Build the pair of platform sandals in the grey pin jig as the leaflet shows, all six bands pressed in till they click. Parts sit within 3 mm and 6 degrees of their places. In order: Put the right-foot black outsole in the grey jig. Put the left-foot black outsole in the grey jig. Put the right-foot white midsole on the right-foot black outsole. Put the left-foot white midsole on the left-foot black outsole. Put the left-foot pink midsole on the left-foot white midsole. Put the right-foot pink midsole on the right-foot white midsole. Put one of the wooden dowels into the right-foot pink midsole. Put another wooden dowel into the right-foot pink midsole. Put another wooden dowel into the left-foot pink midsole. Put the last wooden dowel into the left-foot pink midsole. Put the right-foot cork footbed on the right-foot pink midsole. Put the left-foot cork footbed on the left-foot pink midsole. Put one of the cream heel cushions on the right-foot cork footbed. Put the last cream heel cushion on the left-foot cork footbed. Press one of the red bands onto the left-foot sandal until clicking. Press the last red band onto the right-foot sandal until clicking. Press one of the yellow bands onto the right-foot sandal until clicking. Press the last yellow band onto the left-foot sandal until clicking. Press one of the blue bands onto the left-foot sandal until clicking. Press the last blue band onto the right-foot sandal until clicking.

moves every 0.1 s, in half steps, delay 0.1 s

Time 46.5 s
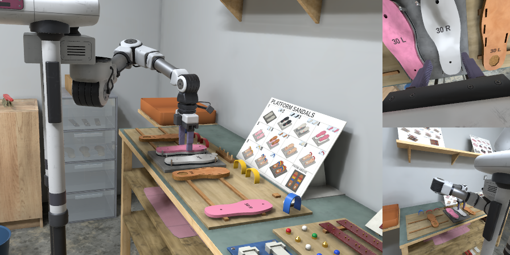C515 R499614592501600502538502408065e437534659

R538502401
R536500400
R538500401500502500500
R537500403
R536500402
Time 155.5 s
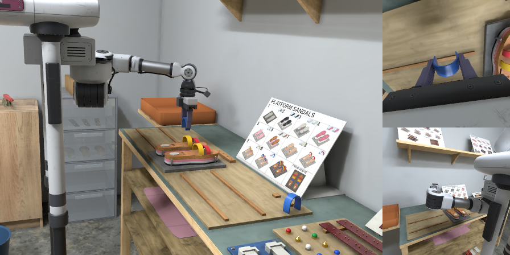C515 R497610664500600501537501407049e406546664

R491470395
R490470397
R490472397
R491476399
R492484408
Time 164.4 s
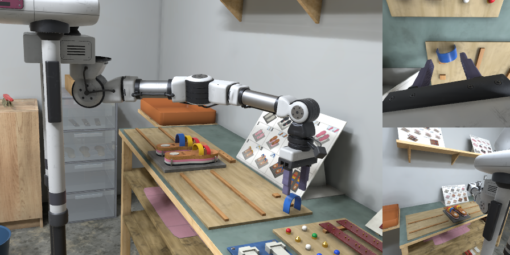C515 R577617511501600501418501443058e507555569

R500548500
R500538500
R500526500
R500514500
hold
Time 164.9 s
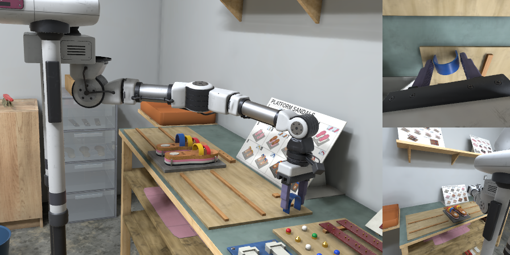C515 R577627511500600501418500443058e507561568

hold
R500498500500500500482
hold
hold
hold
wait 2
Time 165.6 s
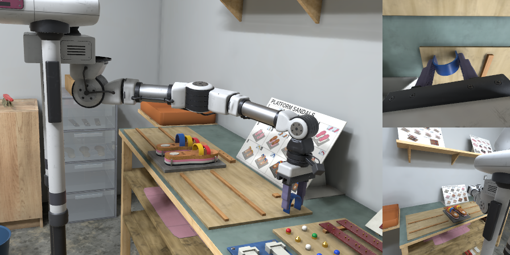C515 R577627511500600501418500443049e507561568

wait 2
R498474504
R492450510500496500500
R471442534500484500500
R448450559500472500500
R435464575500466500500
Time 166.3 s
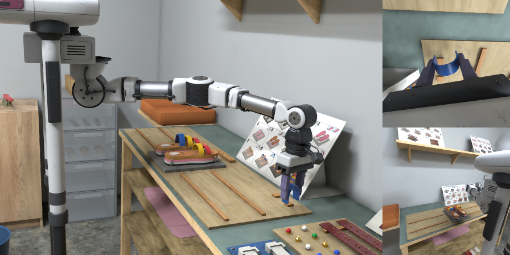C515 R574619514500600501421501439049e507556575

R426476580499464502500
R426480582499462502500
R425482584499462502500
R425482584499462502500
R425482584501460503500
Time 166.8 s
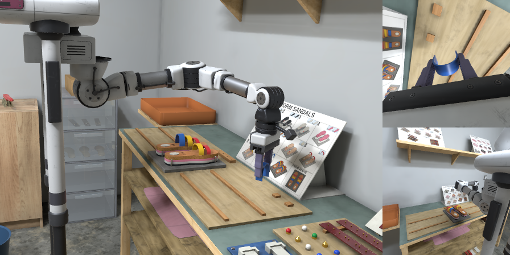C515 R556612535501600501446501416049e500547608

R425482584501460503500e443480591
R425482584499462502500
R425482584499462502500
R425482584501462503500
R426482582501462503500
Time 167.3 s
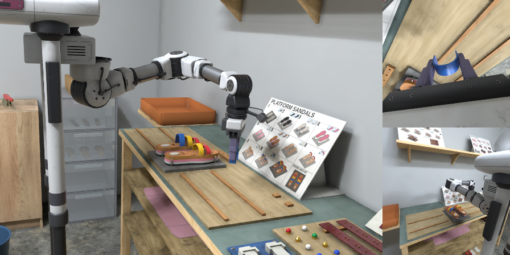C515 R536607558501600500478500402049e484541633

R426484582499462502500
R425482584499460502500
R425482584499460502500
R428484581499462502500
R431490578501464503500
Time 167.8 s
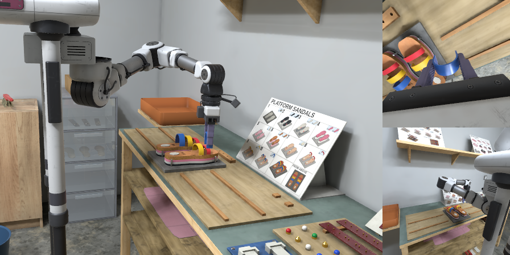C515 R516602580500600500514500401049e459534651

R443504565501470503500e415502534
R457522547500478500500
R478536523
R494542509
R502544501
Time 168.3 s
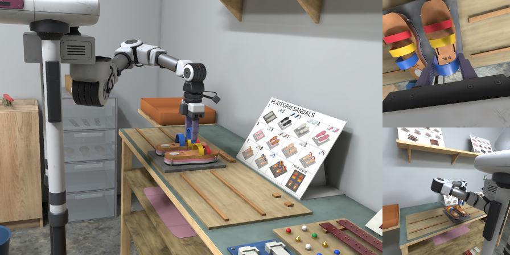C515 R502605595500600500537500407049e439535659

R500540500
R500528500500498500500
R500514500
R500506500500500500500
hold
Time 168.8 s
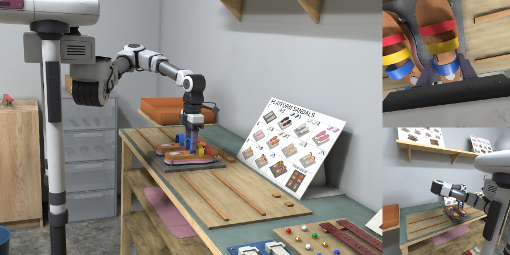C515 R502614595500600500537500407049e441539660

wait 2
R501502498
R501506498
R501508498
R500510500
R500510500
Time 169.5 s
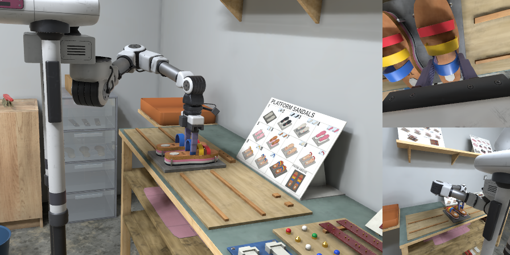C515 R503615595500600500537500407049e441539660

R500510500
R500510500
R500510500
R500514500
R500518500
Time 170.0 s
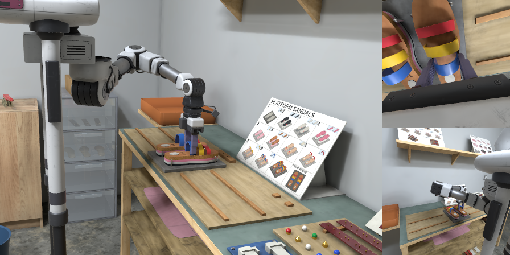C515 R503617595500600500537500407049e442540660

R500518500
R500518500
R502502501
hold
hold
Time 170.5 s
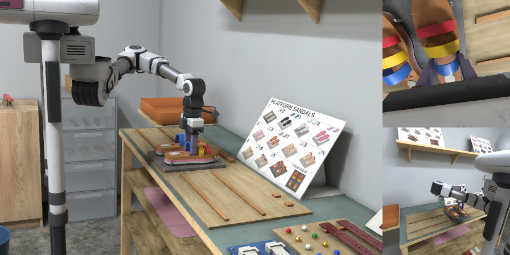C515 R503617595499600500537500407049e442540660

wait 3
R498502499
R498502499500500500510
R498502499500500500509
hold
hold
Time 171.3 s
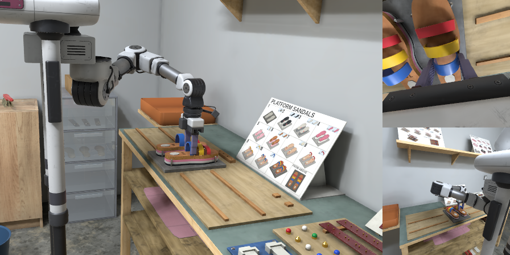C515 R503617595500600500537500407049e442540660

hold
hold
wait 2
R500478500
R500454500
R499436502
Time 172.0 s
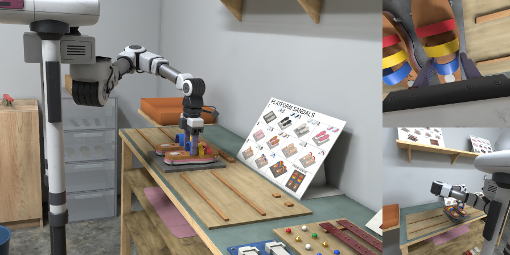C515 R502616595500600500537500407058e441539660

R498428506
R493426517
R487432531499500502540
R479444546499500502540
R477458551500500500540
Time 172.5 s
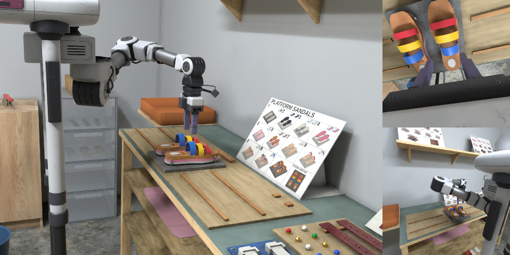C515 R501597598500600500537500407058e434531659

R481470542500500500540
R489482528502500501528
R495492513
hold
hold
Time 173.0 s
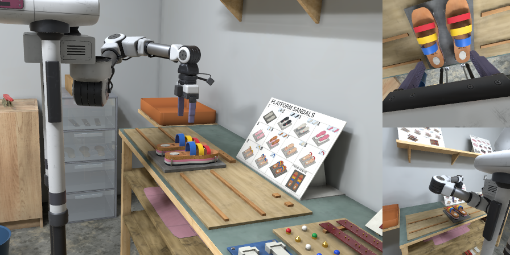C515 R497590607500600500537500407098e423530660

hold
hold
hold
hold
hold
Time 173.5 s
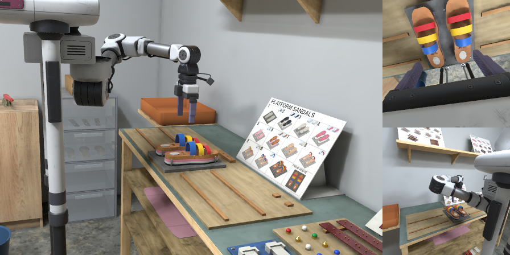C515 R497590607499600500537500407110e423530660

hold
hold
hold
hold
hold
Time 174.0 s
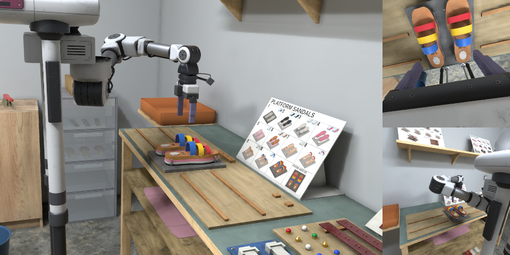C515 R497590607499600500537500407110e423530660

done
